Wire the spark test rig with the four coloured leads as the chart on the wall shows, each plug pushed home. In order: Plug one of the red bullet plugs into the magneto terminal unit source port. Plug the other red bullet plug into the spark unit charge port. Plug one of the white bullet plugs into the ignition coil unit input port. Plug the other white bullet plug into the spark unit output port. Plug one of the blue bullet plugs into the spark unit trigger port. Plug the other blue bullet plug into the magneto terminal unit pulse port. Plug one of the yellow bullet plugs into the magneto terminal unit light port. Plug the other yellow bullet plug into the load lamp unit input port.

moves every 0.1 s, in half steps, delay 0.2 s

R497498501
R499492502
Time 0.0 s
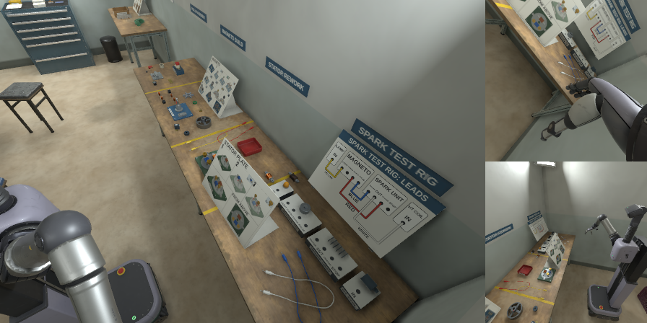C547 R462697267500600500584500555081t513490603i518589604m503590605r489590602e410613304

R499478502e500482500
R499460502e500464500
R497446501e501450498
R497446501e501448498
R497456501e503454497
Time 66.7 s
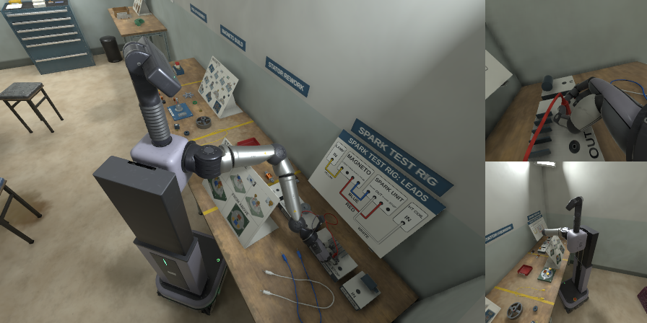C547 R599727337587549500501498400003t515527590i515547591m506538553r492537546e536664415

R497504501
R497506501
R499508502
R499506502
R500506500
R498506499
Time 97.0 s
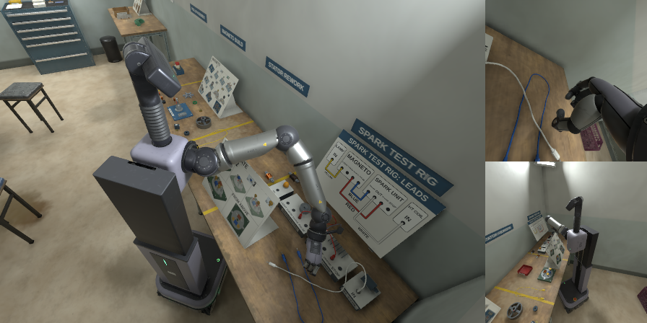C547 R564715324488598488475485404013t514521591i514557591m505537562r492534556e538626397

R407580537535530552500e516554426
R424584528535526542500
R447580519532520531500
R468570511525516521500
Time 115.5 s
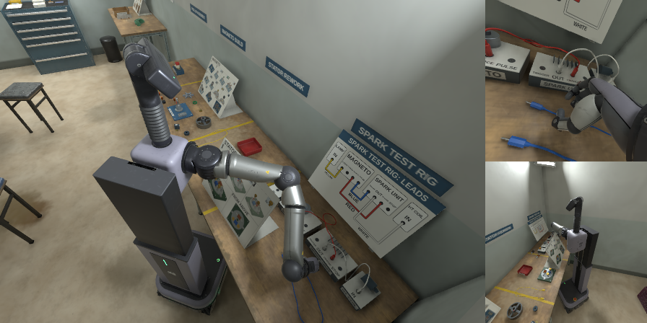C547 R566732334495590543600503506012t514522591i514557592m506536562r492534555e540653373

R501512512
hold
hold
hold
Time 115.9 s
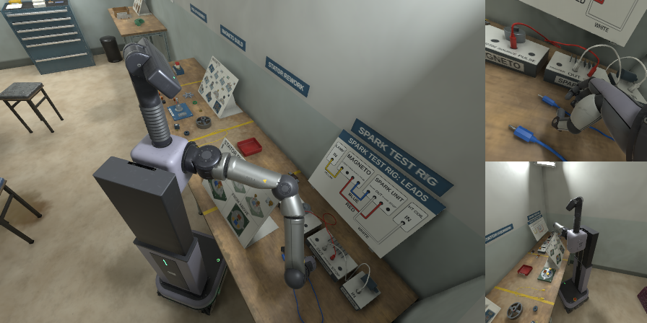C547 R566739338489588545597500524012t514522591i514557592m506536562r492534555e538655367

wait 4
R501512516502502501500
R507524528
R506534534502504501500
R505534531
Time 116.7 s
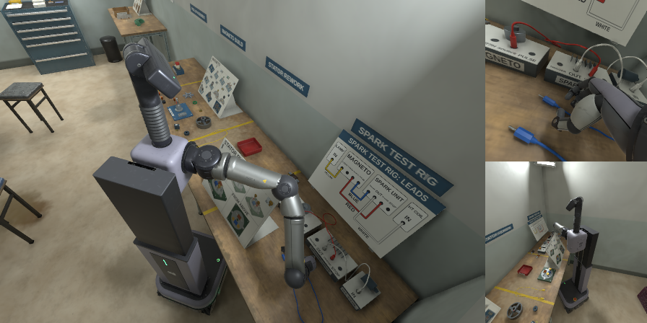C547 R566740339489588546597500523012t514522591i514557592m506536562r492534555e538655367

R499532524
R498526519
R497516512
hold
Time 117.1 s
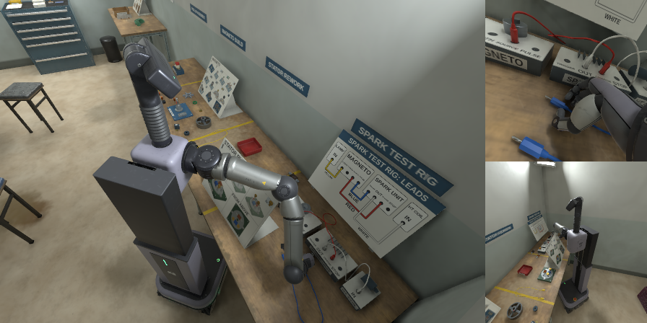C547 R567746344490588546598500522012t514522591i514557592m506536562r492534555e538656366

hold
R499500502
hold
Ri500501500
Rt500504500i500496500
Rt500505500i500495500
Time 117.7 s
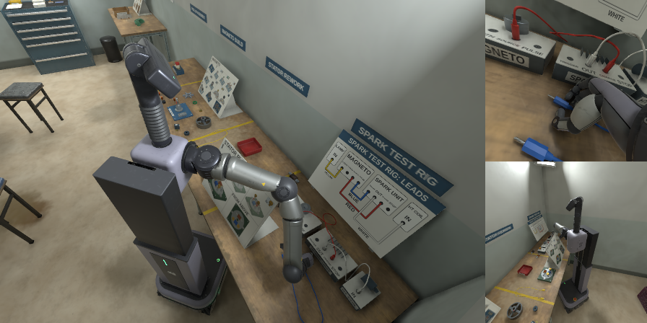C547 R567747344490588546598500522012t514522591i514557592m506536562r492534555e538656366

Ri501495500
Ri501495500
Ri501495500
Rt499502500i500495500
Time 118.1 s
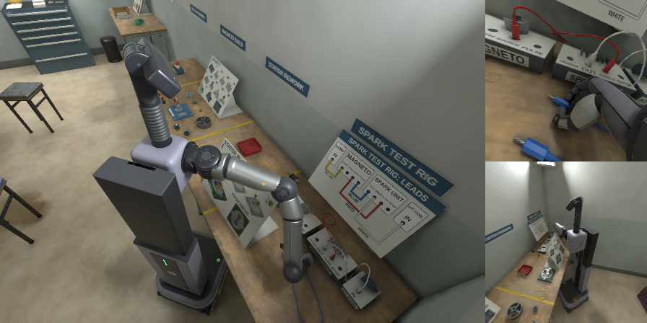C547 R567747344490588546598500522006t515526590i515552592m506536562r492534555e538656366

Rt500498500i500499500
Rt500504498i501495497m500500499r500500499
Rt501511494i502490493m500500497r500500497
Rt502515492i503487491
